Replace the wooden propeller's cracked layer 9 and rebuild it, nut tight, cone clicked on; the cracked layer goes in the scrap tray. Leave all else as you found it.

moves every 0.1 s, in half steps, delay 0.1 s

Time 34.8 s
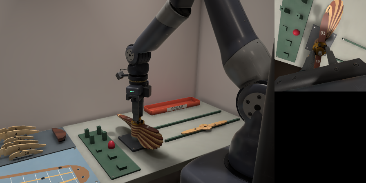C517 R501595470499600501543500590034e540475427

R502498501
R503498499500500500500
R501500498500500500486
hold
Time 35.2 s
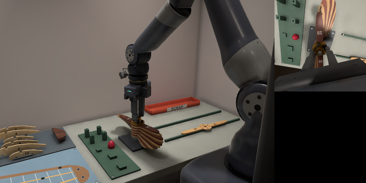C517 R501595470500600501552500585034e540475427

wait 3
R502498501500500500495
hold
hold
R502498501500454500500
R502498501500408500500
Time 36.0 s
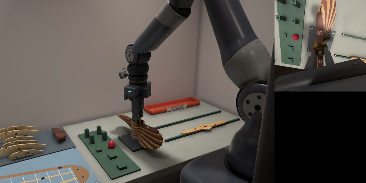C517 R501595470500600501552500585024e540475427

R502498501500390500500
R503498499502390501500
R503498499502388501500
R503498499500388500500
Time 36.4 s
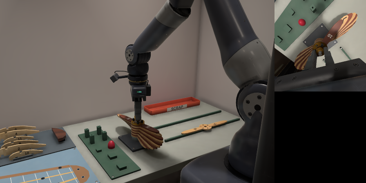C517 R501595470500600501482499598024e540475427

R503498499500390500500
R503498499500392500500
R503498499500390500500
R503498499500390500500
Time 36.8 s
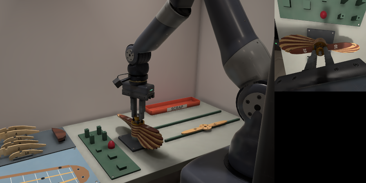C517 R501595471499600501415499553023e540474427

R503498499501388498500
R503498499500388500500
R503498499500390500500
R503498499503390499500
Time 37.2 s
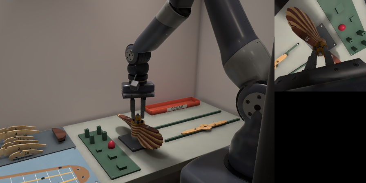C517 R501595471499600500404499474023e540475427

R503498499502390501500
R503498499500390500500
R503498499501390498500
R504498499503390499500
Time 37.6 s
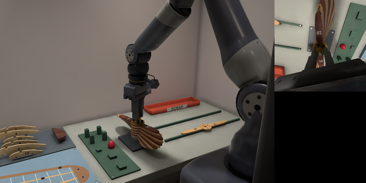C517 R501595471499600500453500411023e540475427

R504498499502390501500
R504498499502388501500
R504498499503390499500
R504498499503392499500
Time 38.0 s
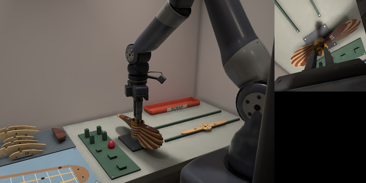C517 R501595470499600500534501406023e540474427

R504498499503388499500
R504498501500390500500
R502498501500388500500
R502498501502390501500
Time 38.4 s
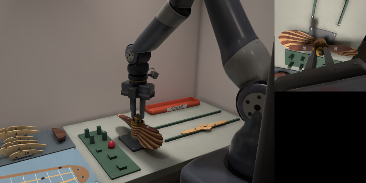C517 R501595470499600500592501460023e540474427

R502498501502390501500
R502498501502396501500
R502498501502436501500
R502498501502476501500
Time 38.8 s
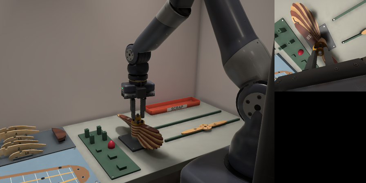C517 R501595470500600500592500538023e540475427

hold
hold
R502498501500500500511
hold
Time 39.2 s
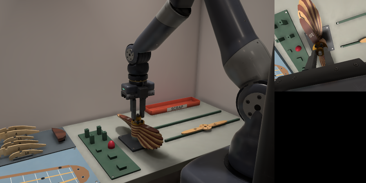C517 R501595470499600500588500548023e540474427

hold
R503500499
R503500499502508501500
R503500499500546500500
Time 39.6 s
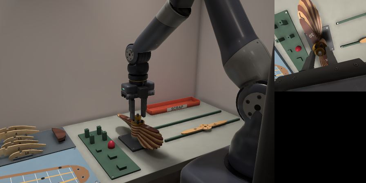C517 R501595471500600500588500548034e540475427

R503498499500588500500
R502498501500606500500
R500498500500608500500
R501500498499610502500
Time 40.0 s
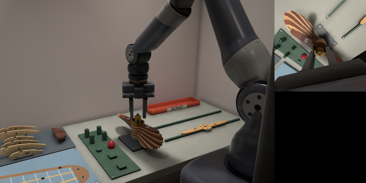C517 R501595471500600501600500496034e540474427

R503500499499608502500
R502498501498610499500
R502498501498612499500
R503500499500610500500
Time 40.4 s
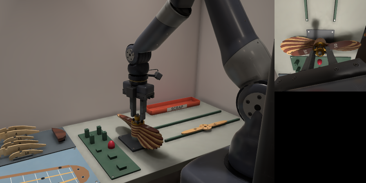C517 R501595471500600501566501424034e540474427

R503498499500612500500
R501498498500610500500
R500498500499610502500
R502500501499610502500
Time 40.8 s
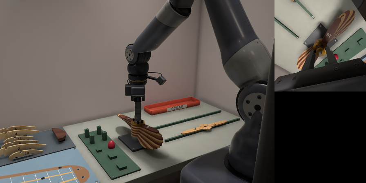C517 R501595471500600501499501400034e540474427

R503500499500612500500
R503498499498610499500
R503498499499608502500
R502498501499610502500
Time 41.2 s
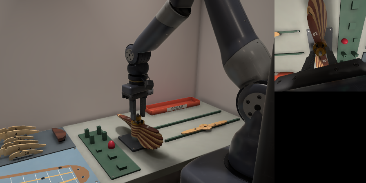C517 R501595470500600501420500440034e540474427

R502500501500612500500
R502500501500612500500
R501498498499610502500
R501498498499610502500
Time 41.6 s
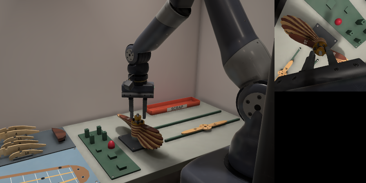C517 R501595471500600501402500518034e540474427

R503498499498608499500
R502500501498610499500
R502500501500612500500
R503498499500610500500
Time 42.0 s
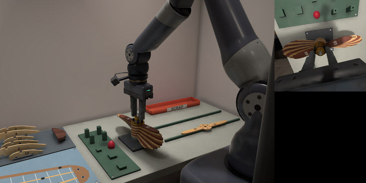C517 R501595471500600500447500585034e540475427

R503498499500612500500
R503498499499612502500
R500500500499602502500
R500498500500566500500
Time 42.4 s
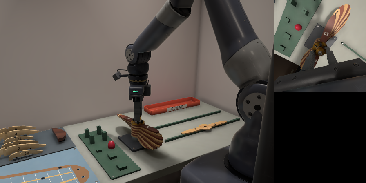C517 R501595470500600500525500597034e540474427

hold
R503498499500504500500
R503500499500500500486
hold
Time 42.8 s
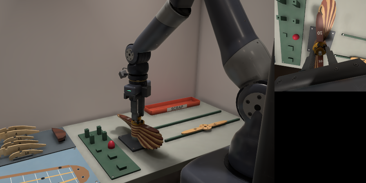C517 R501595471500600500552500585034e540474427

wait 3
R502498501500500500494
hold
hold
R502498501502454501500
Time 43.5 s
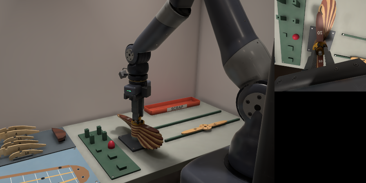C517 R501595470500600500552500585024e540475427

R502498501502408501500
R502498501500390500500
R502498501500390500500
R502498501502390501500
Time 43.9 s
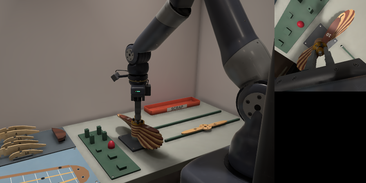C517 R501595470500600500491500600024e540474427

R503498499502390501500
R503498499502390501500
R503498499502392501500
R503498499500392500500
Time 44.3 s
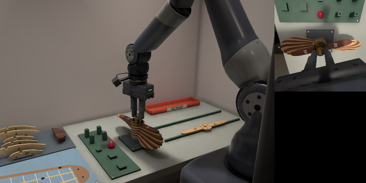C517 R501595471499600500421499561024e540474427

R503498499500390500500
R503498499502390501500
R503498499502388501500
R503498499500390500500
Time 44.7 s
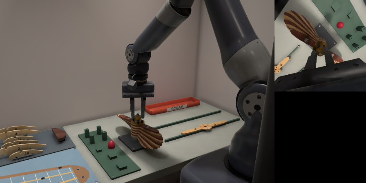C517 R501595471499600501401499484024e540474427

R503498499500390500500
R503498499502390501500
R503498499503388499500
R503498499501390498500
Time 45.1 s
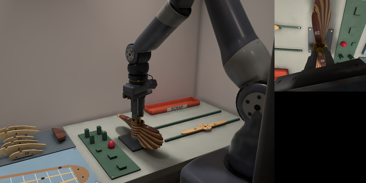C517 R501595471499600501437500423024e540474427

R504498499501390498500
R504498499500388500500
R504498499502390501500
R504498499502392501500
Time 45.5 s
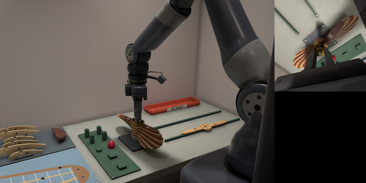C517 R501595470499600500523500403024e540474427

R504498499503388499500
R503498499503390499500
R503498499503388499500
R502498501500390500500
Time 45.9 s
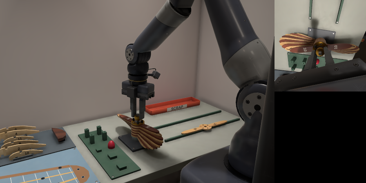C517 R501595470500600501587501451024e540474427

R502498501500390500500
R502498501502392501500
R502498501502396501500
R502498501500436500500
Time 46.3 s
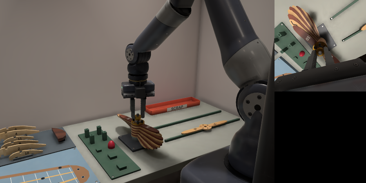C517 R501595470500600501595500530024e540474427

R502498501500476500500
hold
hold
R502498501500500500510
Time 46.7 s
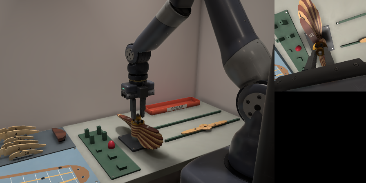C517 R501595470500600500588500548024e540474427

hold
hold
hold
R503500499502508501500
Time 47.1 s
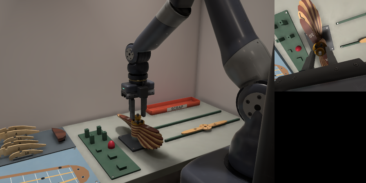C517 R501595471500600500588500548034e540474427

R503500499500546500500
R503498499500588500500
R503498499500606500500
R501498498499610502500
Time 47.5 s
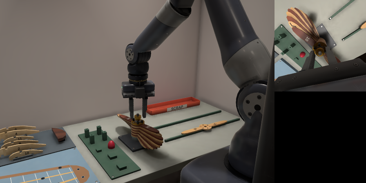C517 R501595471500600501599500516034e540474427

R500498500499610502500
R502500501500610500500
R503500499498612499500
R503498499498612499500
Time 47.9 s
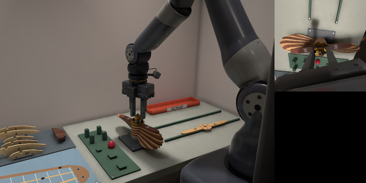C517 R501595471500600501573501432034e540474427

R502498501500610500500
R502500501500610500500
R503500499499610502500
R503498499499612502500
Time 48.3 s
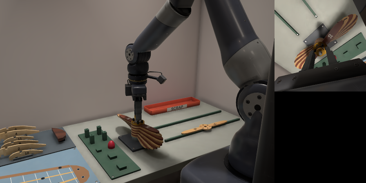C517 R501595471500600501499501400034e540474427

R501498498500610500500
R500498500500612500500
R502498501499608502500
R503498499499610502500
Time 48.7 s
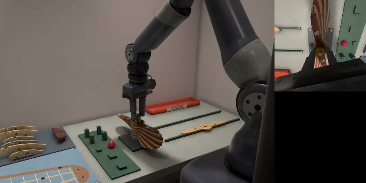C517 R501595471500600501426500433034e540474427

R503500499498610499500
R503500499498612499500
R502500501499612502500
R502498501499610502500
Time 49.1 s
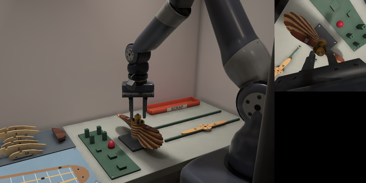C517 R501595470500600500400500508034e540474427

R503498499500610500500
R501498498500612500500
R501498498500612500500
R502498501499610502500
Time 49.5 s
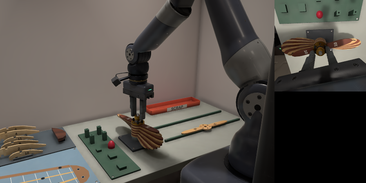C517 R501595470500600501438499579034e540474427

R502500501499610502500
R503500499500612500500
R503500499498610499500
R500498500500604500500
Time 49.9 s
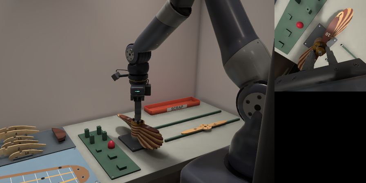C517 R501595470500600501515499599034e540474427

R502498501500566500500
hold
hold
R501500498500500500486
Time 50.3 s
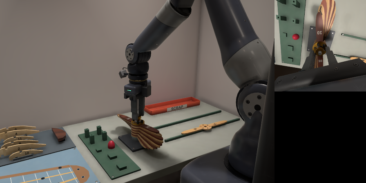C517 R501595471500600501552500585034e540474427

hold
hold
R502498501
hold
R502498501500500500494
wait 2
R502498501500454500500
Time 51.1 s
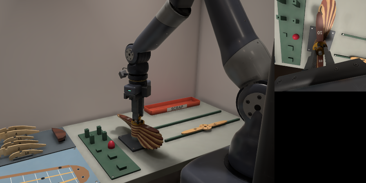C517 R501595470500600500552500585025e540474427

R502498501500408500500
R502498501500392500500
R502498501502390501500
R502498501502390501500
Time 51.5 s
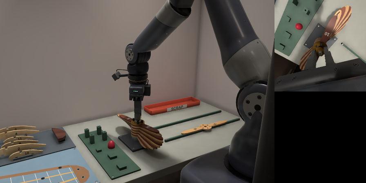C517 R501595470500600500502500600025e540474427

R503498499500390500500
R503498499500390500500
R503496499500388500500
R503496499500390500500
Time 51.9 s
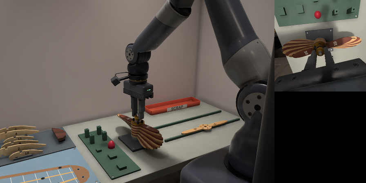C517 R501595471500600501428499569025e540474427

R503496499502388501500
R503496499502388501500
R503496499500390500500
R503496499500390500500
